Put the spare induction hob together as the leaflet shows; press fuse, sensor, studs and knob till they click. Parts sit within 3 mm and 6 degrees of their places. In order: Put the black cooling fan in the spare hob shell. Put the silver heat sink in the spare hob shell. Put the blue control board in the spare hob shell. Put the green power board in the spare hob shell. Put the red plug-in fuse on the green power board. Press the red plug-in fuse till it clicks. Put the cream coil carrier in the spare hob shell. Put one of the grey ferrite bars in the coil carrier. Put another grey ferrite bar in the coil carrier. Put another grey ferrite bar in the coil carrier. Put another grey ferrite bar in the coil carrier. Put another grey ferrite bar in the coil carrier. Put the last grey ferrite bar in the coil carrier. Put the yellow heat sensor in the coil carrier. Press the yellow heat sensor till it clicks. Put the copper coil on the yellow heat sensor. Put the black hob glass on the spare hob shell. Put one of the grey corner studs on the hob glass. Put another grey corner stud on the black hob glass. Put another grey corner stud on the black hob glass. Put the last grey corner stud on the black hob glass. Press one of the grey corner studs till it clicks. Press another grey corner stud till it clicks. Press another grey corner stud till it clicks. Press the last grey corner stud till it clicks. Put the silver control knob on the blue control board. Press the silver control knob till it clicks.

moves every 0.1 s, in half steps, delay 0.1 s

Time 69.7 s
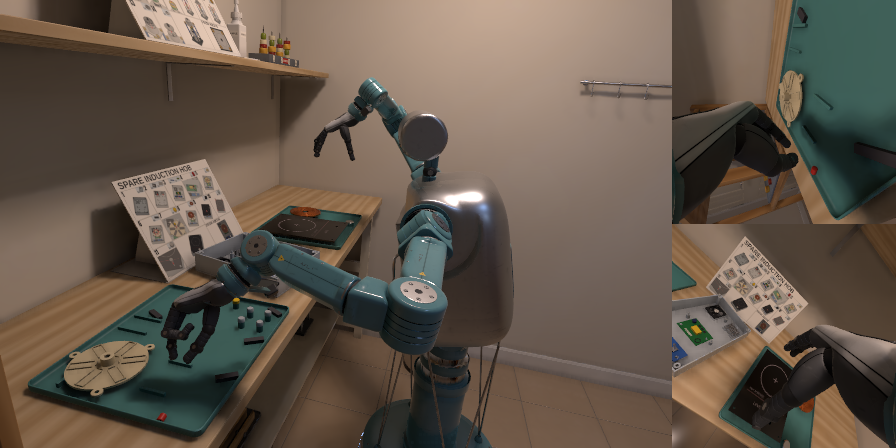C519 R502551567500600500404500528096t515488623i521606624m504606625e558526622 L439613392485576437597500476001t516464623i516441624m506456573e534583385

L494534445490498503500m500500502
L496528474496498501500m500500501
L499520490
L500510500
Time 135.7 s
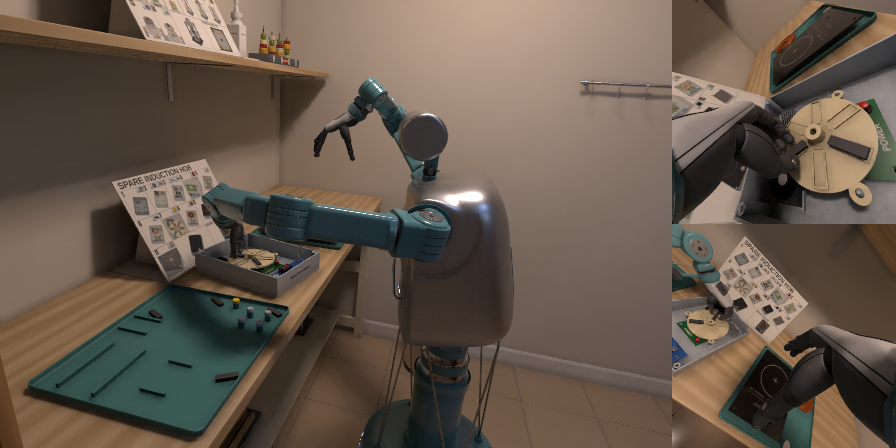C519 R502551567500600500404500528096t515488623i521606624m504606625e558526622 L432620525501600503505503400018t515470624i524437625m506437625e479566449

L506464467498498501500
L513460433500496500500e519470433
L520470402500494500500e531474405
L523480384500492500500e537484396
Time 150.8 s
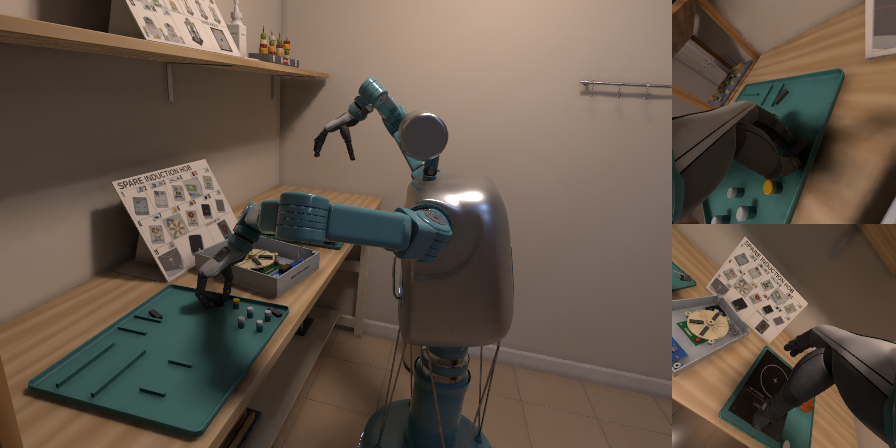C519 R502551567500600500404500528096t515488623i521606624m504606625e558526622 L433628469500600500573500568025t515473624i524434625m506433626e487558426

L489500491
L489498491
L494494494
L499490498
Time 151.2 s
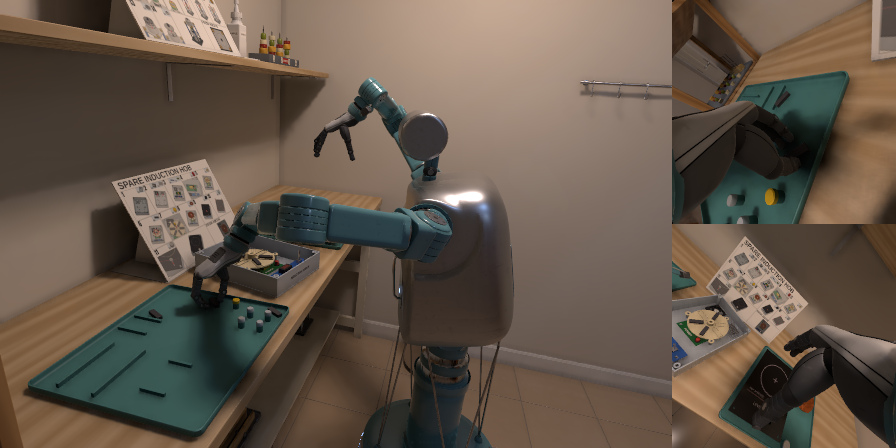C519 R502551567500600500404500528096t515488623i521606624m504606625e558526622 L431628467500600500573500568025t515473624i524434625m506433626e488559425

L503486501499500503500
L504484505
L506488506499500503500
L506494505
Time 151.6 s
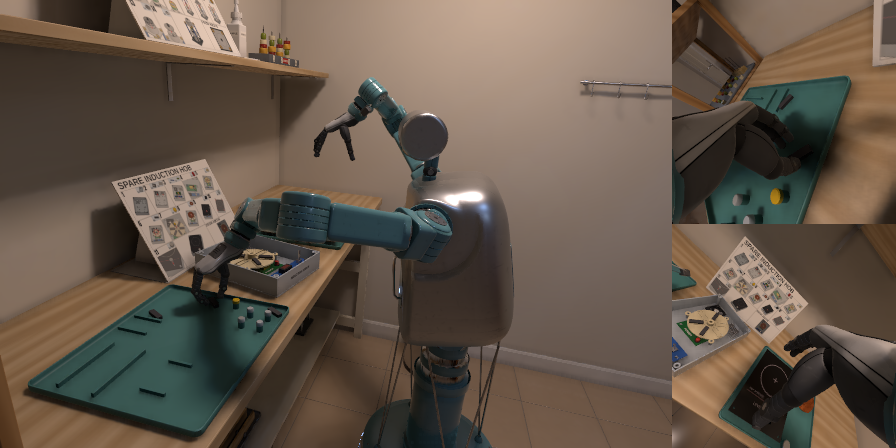C519 R502551567500600500404500528096t515488623i521606624m504606625e558526622 L432625468499600499573501568025t515473624i524434625m506433626e488558425

L503498503498500501500
L501500502498500501500
hold
hold
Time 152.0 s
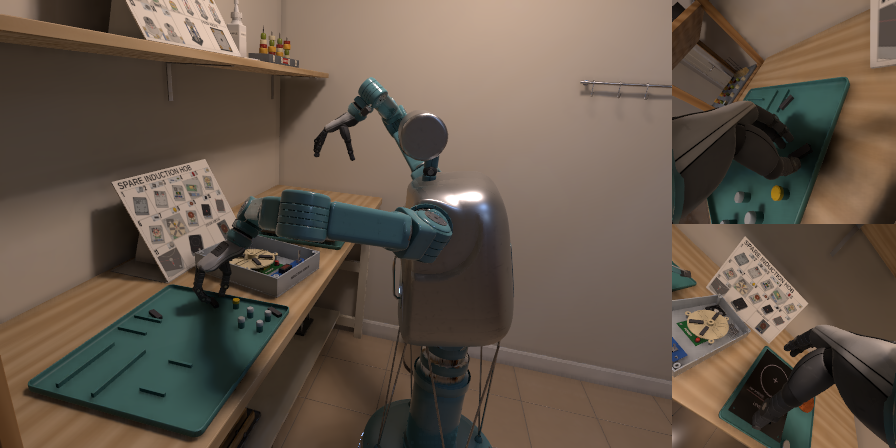C519 R502551567500600500404500528096t515488623i521606624m504606625e558526622 L432624468498600498573503568025t515473624i524434625m506433626e488557425

hold
L497502505500514500500
L495504510500526500500
L498504507500520500500
L499506503500508500500
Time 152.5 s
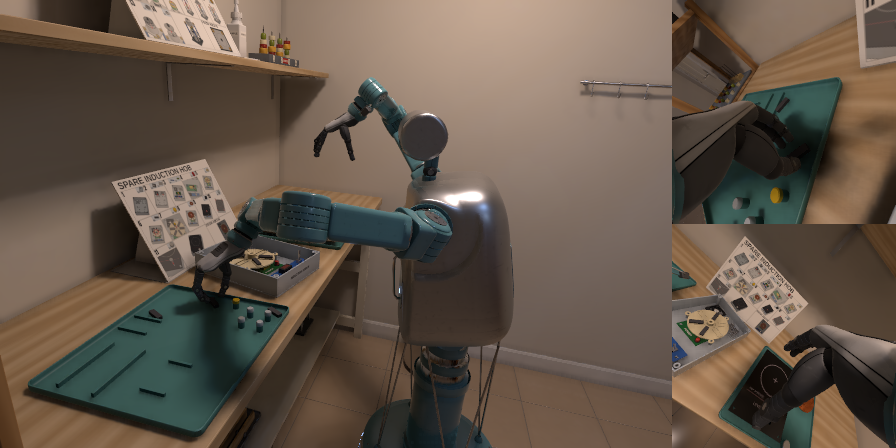C519 R502551567500600500404500528096t515488623i521606624m504606625e558526622 L431625469498600498580503559025t515473624i524434625m506433626e489558424

L500512500
L500518500
L500516500
L500510500
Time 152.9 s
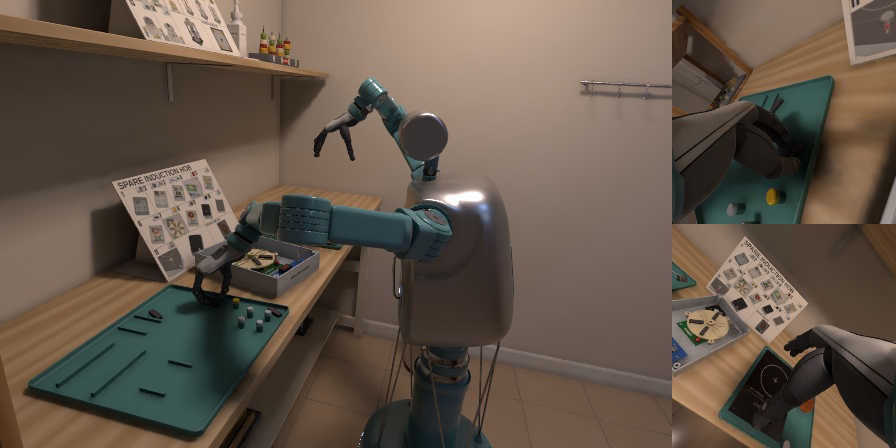C519 R502551567500600500404500528096t515488623i521606624m504606625e558526622 L431627469498600498581503558025t515473624i524434625m506433626e488559424

hold
hold
hold
Lt500495500i500504500m500506500
hold
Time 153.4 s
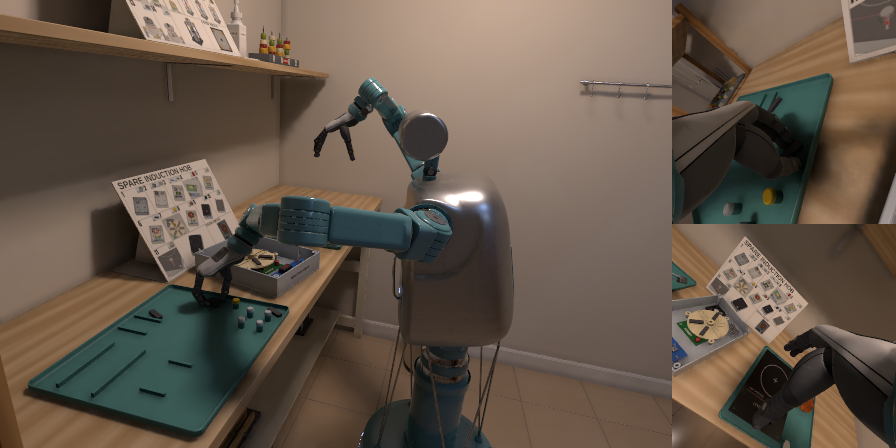C519 R502551567500600500404500528096t515488623i521606624m504606625e558526622 L431628469498600499581503558024t515473624i524434625m506434626e488560424

Lt500494500i500505500m500506500
Lt500495500i500505500m500506500
Lt500495500i500505500m500506500
Lt500495500i500505500m500506500
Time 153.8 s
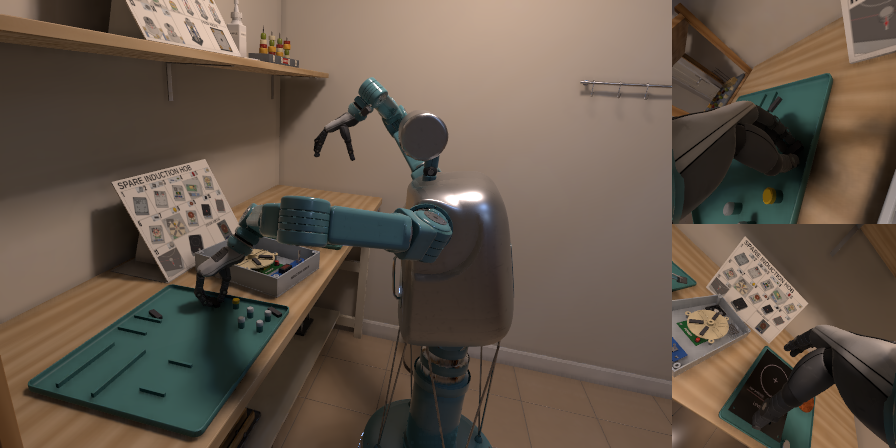C519 R502551567500600500404500528096t515488623i521606624m504606625e558526622 L431628470498600499581503558012t515468625i524440625m506442626e488560424

Lt500499500i500505500m500501499
Lt501496499i499501500m500502499
Lt501492498i499502499m500504498
Lt501491497
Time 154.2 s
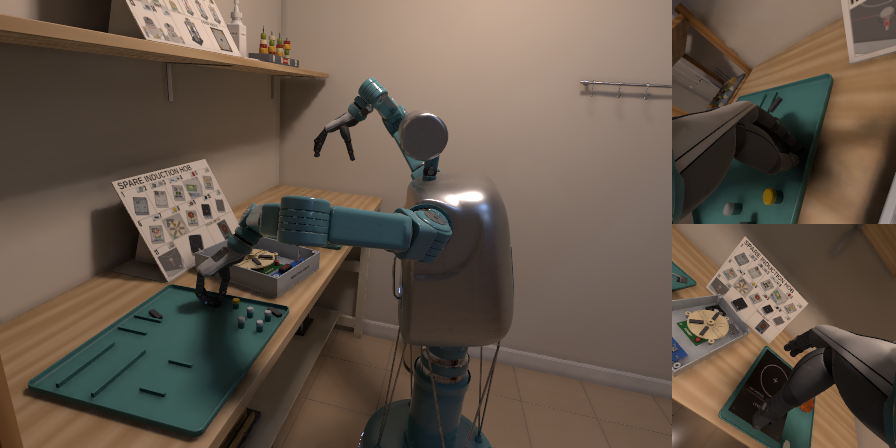C519 R502551567500600500404500528096t515488623i521606624m504606625e558526622 L431628470498600499581503558011t515468625i524442626m506443626e488560424

Lt501491498i499503499m500505498
hold
Li499504499
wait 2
L499482503e503486501
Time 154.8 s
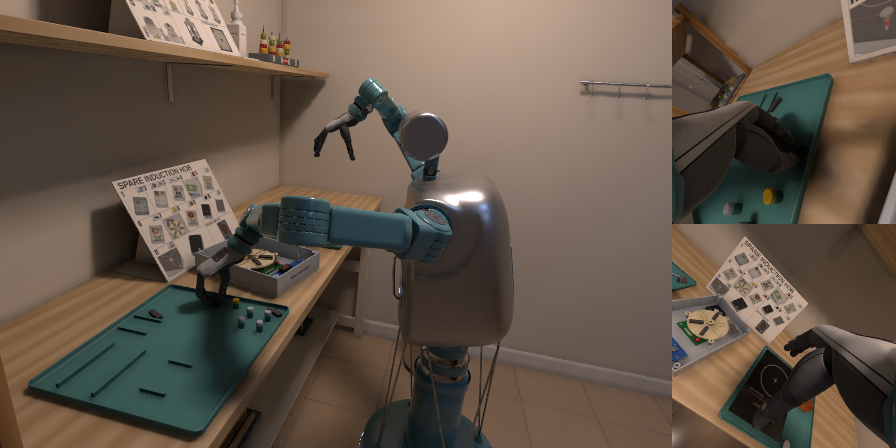C519 R502551567500600500404500528096t515488623i521606624m504606625e558526622 L431628470498600499581503558009t515467625i523442626m507443626e488560424

L501460510e504476505
L503438537500502500500e500468521
L507428565500504500500e492462542
L509440591500506500500e483464568
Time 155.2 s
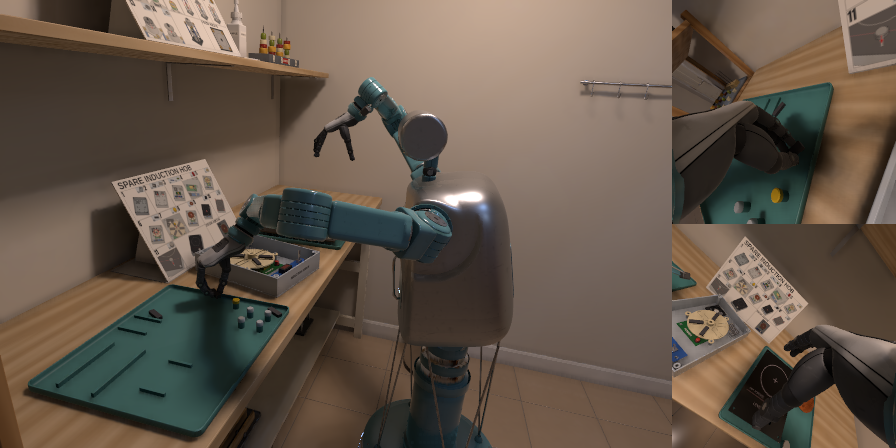C519 R502550567500600500404500528096t515488623i521606624m504606625e558526622 L432619475498600499582502557009t515467625i523442626m507443626e488553428

L512462612500506500500
L512482620500506500500
L513494622500506500500
L513500622500506500500e487500607
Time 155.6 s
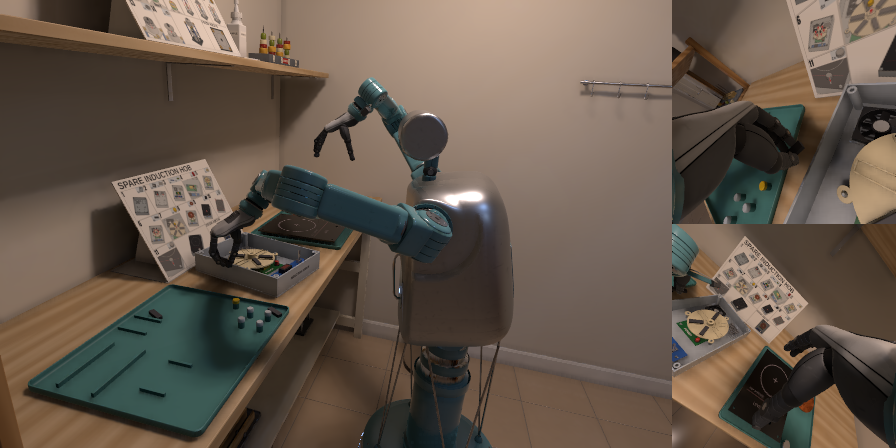C519 R502551567500600500404500528096t515488623i521606624m504606625e558526622 L434611499498600499584503554009t515467625i523442626m507443626e483550448

L513504622500506500500e496500608
L511510618500506500500
L510516608500506500500
L508522581
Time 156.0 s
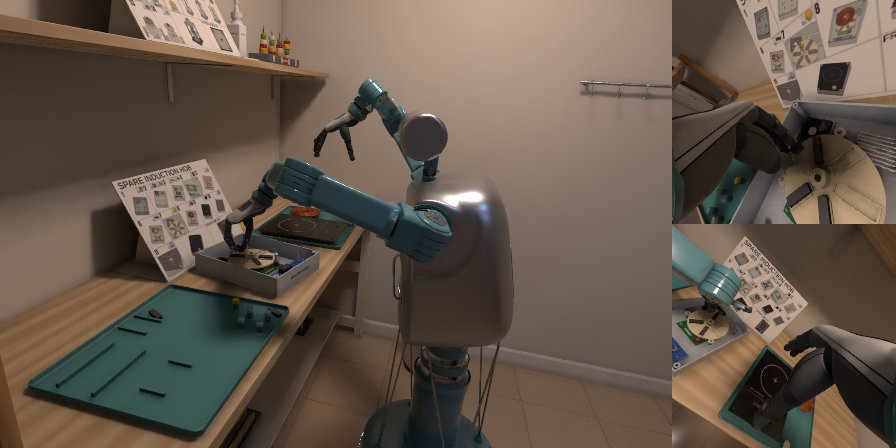C519 R502551567500600500404500528096t515488623i521606624m504606625e558526622 L437612521498600498586503550009t515467625i523442626m507443626e482551466

L506526553503504501500
L502522527
L501514510
L501508502
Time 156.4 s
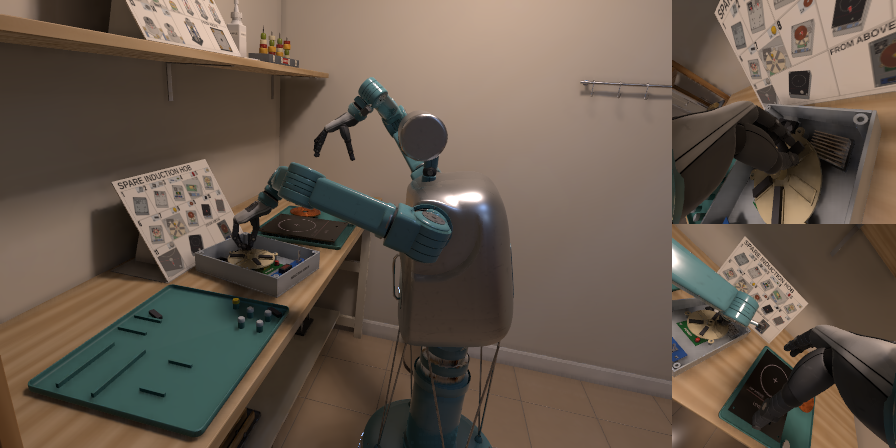C519 R502551567500600500404500528096t515488623i521606624m504606625e558526622 L438617534498600499588502548009t515467625i523442626m507443626e483556478

L500506500
hold
hold
hold
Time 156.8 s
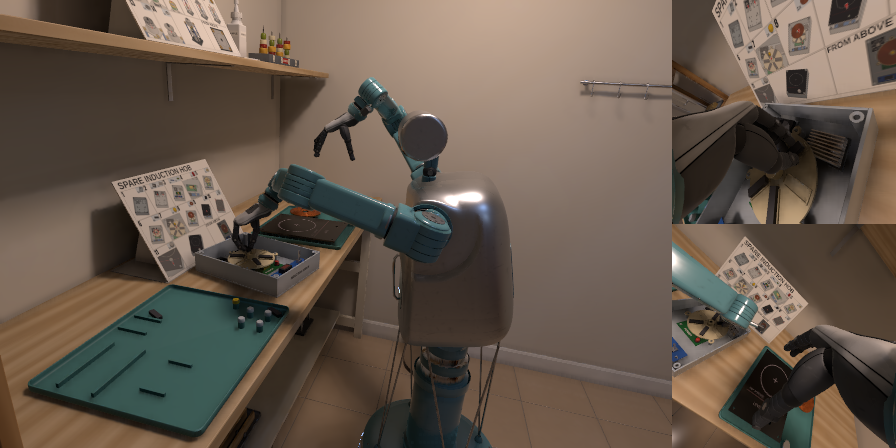C519 R502551567500600500404500528096t515488623i521606624m504606625e558526622 L438618535498600499588502548009t515467625i523442626m507443626e483557478

L500500500500502500500
L501502502497504499500t500492498i500503499
L503504501
hold
L500504500
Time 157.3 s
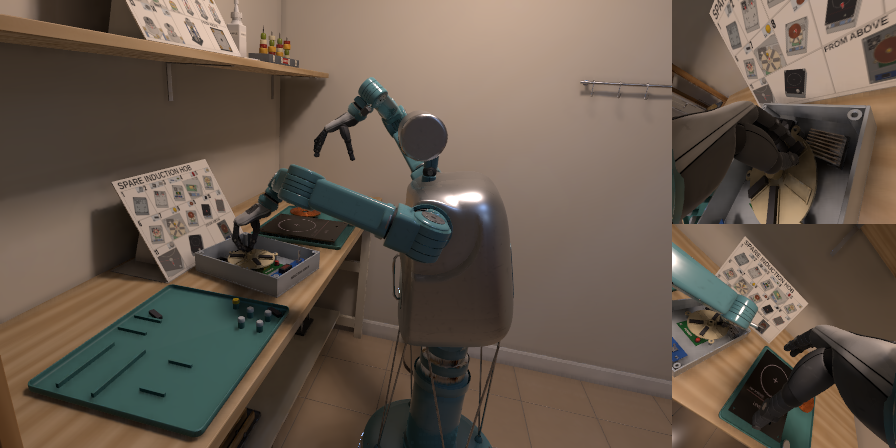C519 R502551567500600500404500528096t515488623i521606624m504606625e558526622 L438619535498600498589502546009t515467625i524442626m507443626e483557479

hold
L500504500
L500506500
L497504499
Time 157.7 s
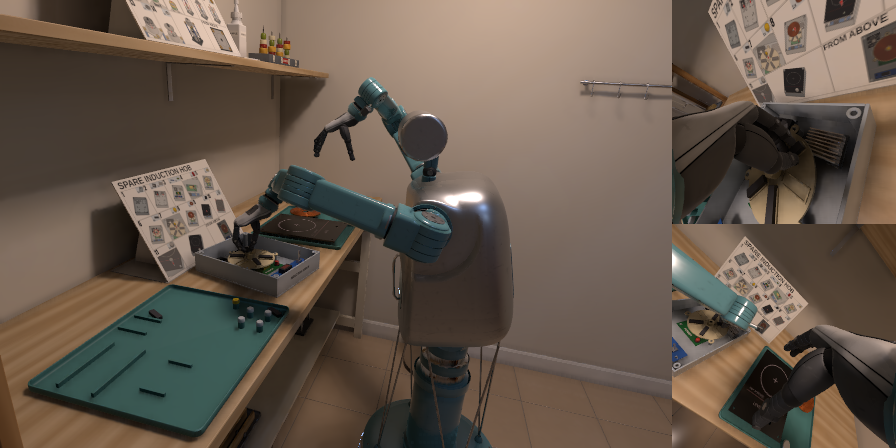C519 R502551567500600500404500528096t515488623i521606624m504606625e558526622 L438620535498600498589502546009t515467625i524442626m507443626e483558479

L495502497
hold
hold
hold
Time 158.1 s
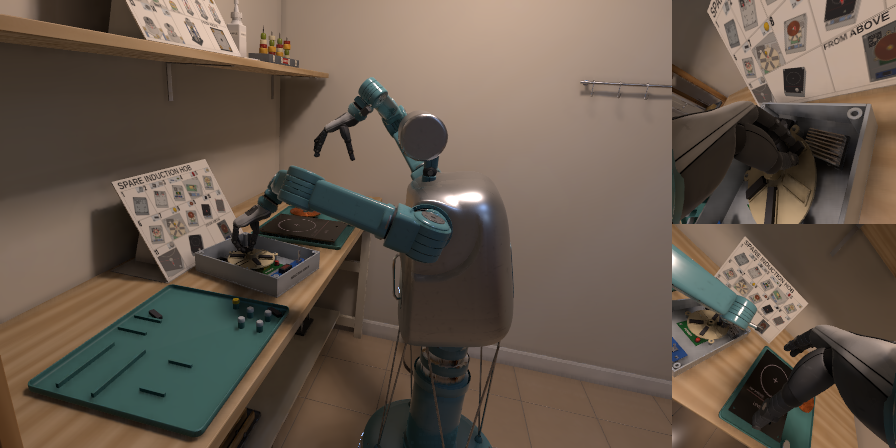C519 R502551567500600500404500528096t515488623i521606624m504606625e558526622 L438620534498600498589502546009t515467625i524442626m507443626e483558478

hold
Lt500496499i500501500m500502499
Lt500501500i500501500m500501500
Li500499500m500499500
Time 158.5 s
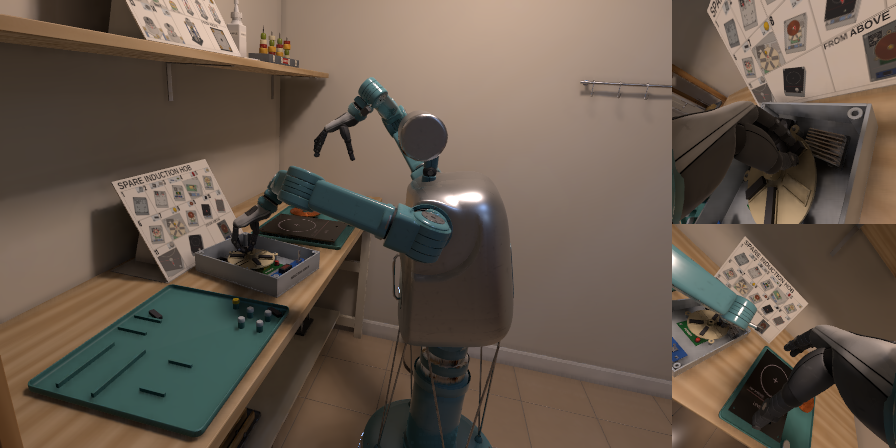C519 R502551567500600500404500528096t515488623i521606624m504606625e558526622 L438620534498600498589502546010t515467625i524442626m507443626e483558478

Lt500502500i500498500m500498500
Lt500502500i500497500m500497500
Lt500503500i500497500m500497500
Li500496500m500495500
Lt501501499m500496499
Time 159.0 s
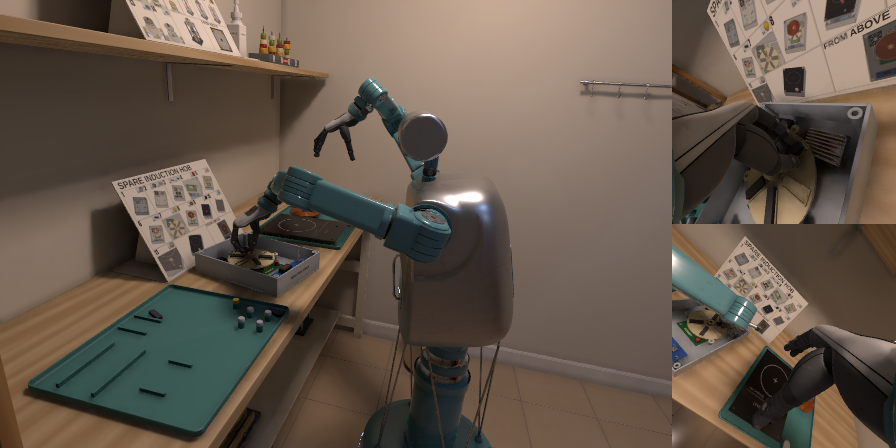C519 R502551567500600500404500528096t515488623i521606624m504606625e558526622 L438620534498600498589502546017t514471625i524438626m507439626e483558478

Lt501499499
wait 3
Lt500495500i500506500m499505500
hold
Li500507499m500505500
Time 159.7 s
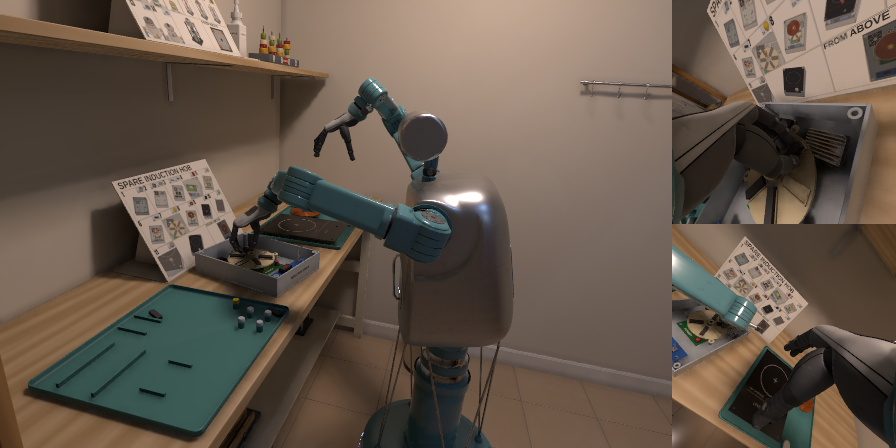C519 R502551567500600500404500528096t515488623i521606624m504606625e558526622 L438620534498600498589502546015t515468624i524439626m506438625e483558478

Lt500501500i500505499m500505500
Li499501499m500505500
Lm500505500
Lt500495499i499502499m500500499
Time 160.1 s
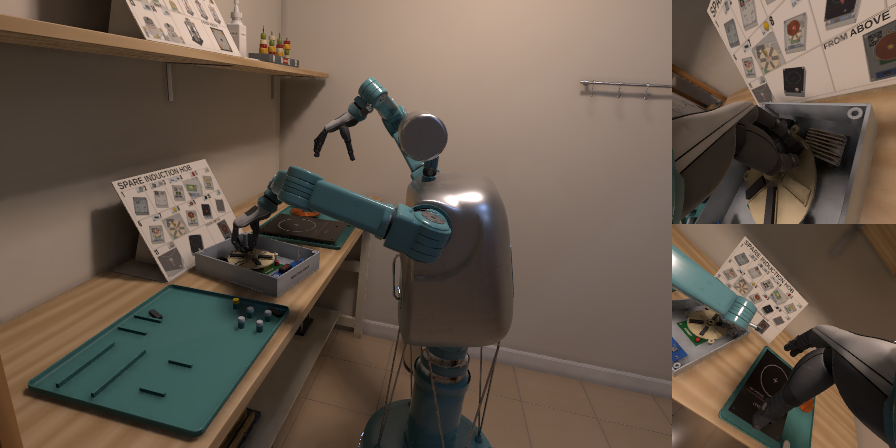C519 R502551567500600500404500528096t515488623i521606624m504606625e558526622 L438620534498600498588502546011t515469625i525443626m506443626e483558478

hold
hold
Lt500497499i500502500
Lm500501500
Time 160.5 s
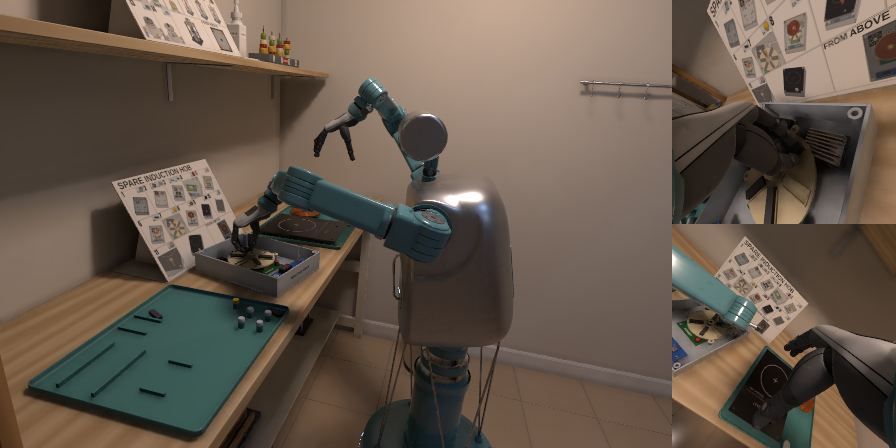C519 R502551567500600500404500528096t515488623i521606624m504606625e558526622 L438620534498600498589502546010t515468624i524442626m506442625e483558478

hold
hold
L502502499
L503502497
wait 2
